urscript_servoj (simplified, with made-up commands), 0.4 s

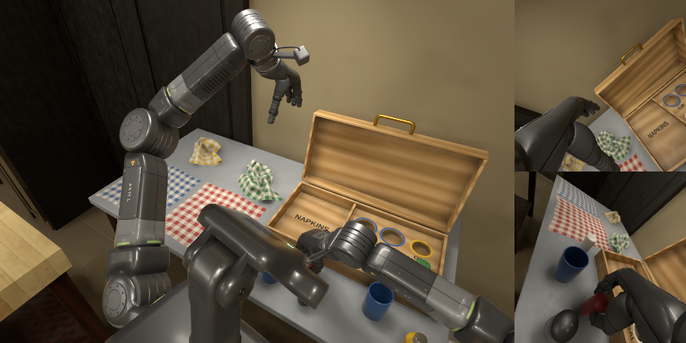R joints 102 29 -80 119 -102 66 -149, 412 37 62, 0 0 -100, 47 88 0, 29, tips 15 24 124, 24 67 125, 6 68 125, -10 41 59, -21 40 54. L joints 145 34 -88 67 94 -98 34, 549 224 390, 0 0 -100, -100 0 0, 96, tips 15 12 123, 21 -106 124, 4 -106 125, -13 -107 122, -28 -104 102. Torso joints 175. Base. Camera -24 -144 724, 61 49 -62, 62 -78 -1
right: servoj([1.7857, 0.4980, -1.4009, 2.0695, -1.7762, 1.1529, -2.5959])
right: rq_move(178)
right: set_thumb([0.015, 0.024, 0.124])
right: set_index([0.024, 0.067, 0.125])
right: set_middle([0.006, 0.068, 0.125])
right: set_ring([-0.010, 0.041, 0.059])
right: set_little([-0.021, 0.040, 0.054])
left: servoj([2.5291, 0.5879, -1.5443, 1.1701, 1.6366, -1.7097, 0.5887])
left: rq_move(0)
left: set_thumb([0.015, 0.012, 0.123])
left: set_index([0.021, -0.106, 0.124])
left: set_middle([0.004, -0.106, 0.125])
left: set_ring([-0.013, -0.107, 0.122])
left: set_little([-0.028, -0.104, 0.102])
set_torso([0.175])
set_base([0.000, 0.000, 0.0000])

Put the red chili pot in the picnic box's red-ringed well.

right: servoj([1.7941, 0.4990, -1.3935, 2.0679, -1.7632, 1.1590, -2.5986])
right: rq_move(217)
right: set_thumb([0.017, 0.044, 0.119])
right: set_index([0.022, 0.056, 0.122])
right: set_middle([0.006, 0.060, 0.122])
right: set_ring([-0.011, 0.042, 0.057])
right: set_little([-0.021, 0.041, 0.052])
